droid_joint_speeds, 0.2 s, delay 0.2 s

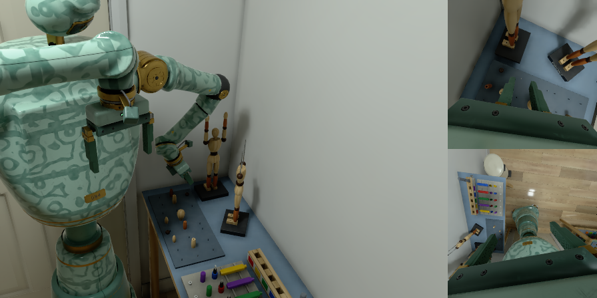R joints 123 17 -93 101 -94 109 -132, 348 -18 645, 0 1 -100, 0 -100 -1, 110. L joints 1 74 -107 114 5 -85 35, -46 470 153, 9 46 -88, 99 -17 1, 30. Torso joints 515. Base. Camera 965 -336 1080, -61 60 -51, 67 74 7

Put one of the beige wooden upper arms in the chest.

[0.00, 0.00, 0.00, -0.01, 0.00, 0.00, -0.01, 0.00, 0.00, -0.42, -0.13, -0.57, 0.03, 0.41, 0.46, 0.73, 0.000, 0.000, 0.000, 0.00]
